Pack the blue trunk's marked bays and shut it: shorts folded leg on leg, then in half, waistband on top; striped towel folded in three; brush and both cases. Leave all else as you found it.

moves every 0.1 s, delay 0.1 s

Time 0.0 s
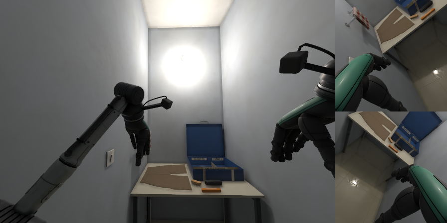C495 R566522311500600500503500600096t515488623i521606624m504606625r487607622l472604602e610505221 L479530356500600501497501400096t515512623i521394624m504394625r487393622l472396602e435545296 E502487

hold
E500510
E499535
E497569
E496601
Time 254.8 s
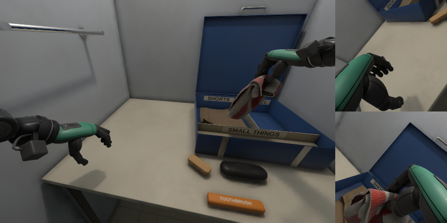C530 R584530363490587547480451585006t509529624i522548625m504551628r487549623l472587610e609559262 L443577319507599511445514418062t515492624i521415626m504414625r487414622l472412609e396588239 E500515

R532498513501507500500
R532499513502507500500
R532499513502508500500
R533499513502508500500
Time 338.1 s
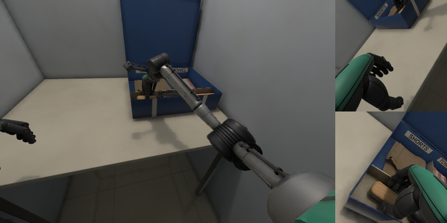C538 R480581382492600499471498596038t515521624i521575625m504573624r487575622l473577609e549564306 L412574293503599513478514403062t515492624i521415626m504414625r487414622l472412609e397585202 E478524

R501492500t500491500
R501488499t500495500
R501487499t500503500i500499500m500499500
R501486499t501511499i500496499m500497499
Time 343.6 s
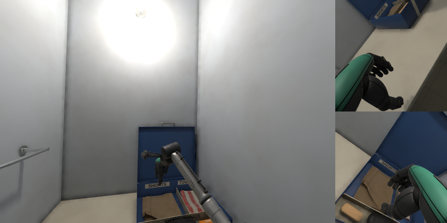C499 R490582404493599513476486596040t515519624i521574625m504574625r487575622l473577609e543574312 L410635318503599513473513405062t515492624i521415626m504414625r487414622l472412609e405612208 E482495

R500492500e497491498 Le502493498
R500495500499500500500e496494499
Re497498499
R500498500500500500500
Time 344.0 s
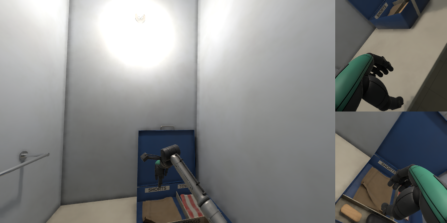C498 R489583406493599513476486596040t515519624i521574625m504574625r487575622l473577609e542574312 L410639319503599513473513405062t515492624i521415626m504414625r487414622l472412609e406613209 E482495

hold
R500499500
L500498500
R501498500t500501500i500499500m500499500r500498500l499499500
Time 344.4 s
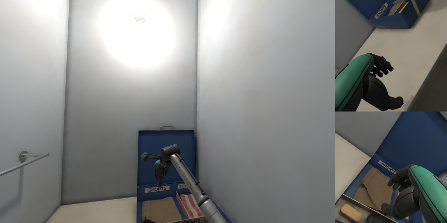C498 R489583406493599513476486596040t515519624i521574625m504574625r487575622l473577609e541574312 L410639319503599513473513405062t515492624i521415626m504414625r487414622l472412609e406613209 E482495

R507491504503501501500t500505500i500495500m500495500r500495500l499496500
R517482511507503501500m500495500r500495500l500495500
R523476515510504502500t500504500i500495500m500495500r500495500l500495500
R525474516510504502500t500503500i500496500m500496500r500496500l500496500
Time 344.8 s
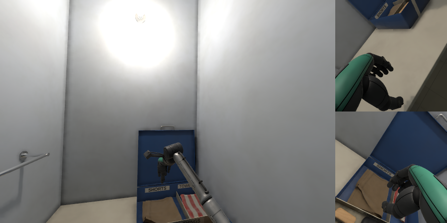C498 R493578409493598519478480595031t515524624i521570625m504570625r487570622l472572609e543574313 L410638319503599513473513405062t515492624i521415626m504414625r487414622l472412609e406613209 E482495

R525474516510504502500t500501500i500499500m500499500
R524474516511504502500t501505499i500497499m500498499
R525474514511504502500t500502500i500499500m500499500
R527473512510504501500t500503500i500498500
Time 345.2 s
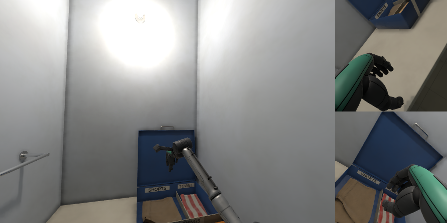C498 R503567416491594534484465592024t515527624i521566625m504567625r487567622l472569609e548573313 L410638319503599513473513405062t515492624i521415626m504414625r487414622l472412609e406613209 E482495

R528472510510505501500t500498500i500501500
R528472509511505501500t500499500
R529473509511505501500i500501500
R528473510511504501500
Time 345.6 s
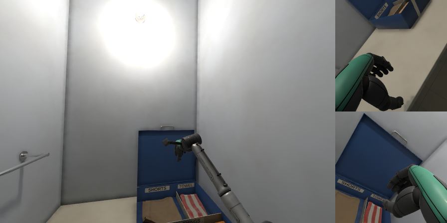C498 R515556421492587548491451587025t515527624i521567625m504566625r487567622l472569609e553572314 L410638319503599513473513405062t515492624i521415626m504414625r487414622l472412609e406613209 E482495

R527474508510504501500
R525476504509504500500
R524478502508504500500i500499500
R524479502508504500500
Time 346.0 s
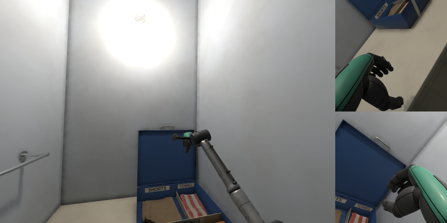C498 R526545425495580560496440580025t515527624i521567625m504566625r487567622l472569609e558571314 L410638319503599513473513405062t515492624i521415626m504414625r487414622l472412609e406613209 E482495

R524478502508504500500
R523478502508504499500
R524478502508504499500
R524479501508504500500
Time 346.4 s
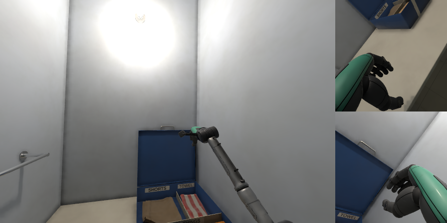C498 R536536426499573569500431573024t515527624i521566625m504566625r487567622l472569609e562570314 L410638319503599513473513405062t515492624i521415626m504414625r487414622l472412609e406613209 E482495

R524479499508505500500
R524478497508505499500
R524478496507504499500
R525478495507504499500
